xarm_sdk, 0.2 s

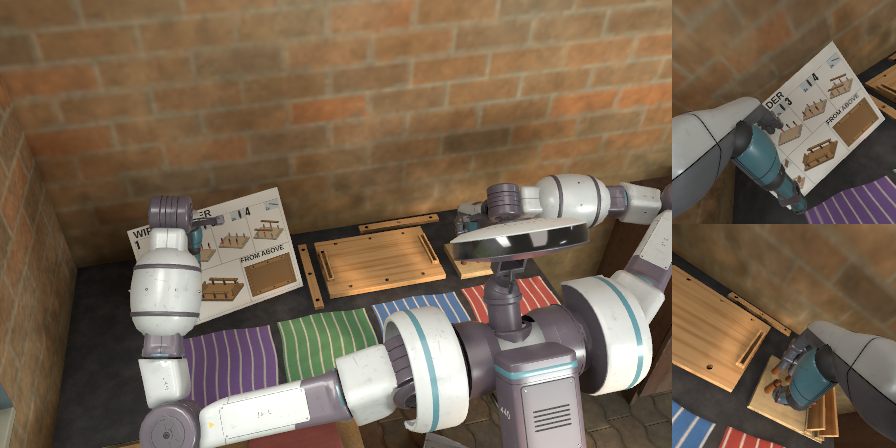R 621 -145 114, 0 0 -100, 100 0 0, 31, tips 21 32 153, 30 83 154, 6 84 155. L 593 613 247, 0 0 -100, -100 0 0, 119, tips 21 14 152, 30 -130 154, 6 -130 154. Base. Camera -582 509 1261, 76 -17 -63, -22 -97 -1
right.set_servo_cartesian([621.2, -145.5, 114.2, -179.9, 0.0, 90.0])
right.set_gripper_position(223)
right.move_thumb(21.1, 31.8, 153.4)
right.move_index(29.6, 83.1, 154.4)
right.move_middle(5.9, 83.9, 154.7)
left.set_servo_cartesian([593.4, 613.5, 246.9, 180.0, 0.0, -90.0])
left.set_gripper_position(850)
left.move_thumb(21.4, 13.5, 151.9)
left.move_index(29.9, -129.6, 153.6)
left.move_middle(5.8, -130.2, 154.5)
base.move(0.0, 0.0, 0.0)

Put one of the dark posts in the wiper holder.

right.set_servo_cartesian([621.2, -145.5, 108.2, -179.9, 0.0, 89.9])
right.move_thumb(20.9, 31.9, 153.4)
right.move_index(29.5, 83.3, 154.5)
right.move_middle(6.0, 84.1, 154.8)
left.set_servo_cartesian([593.3, 613.6, 246.8, 180.0, 0.0, -90.0])
base.move(-0.1, -0.3, 0.0)
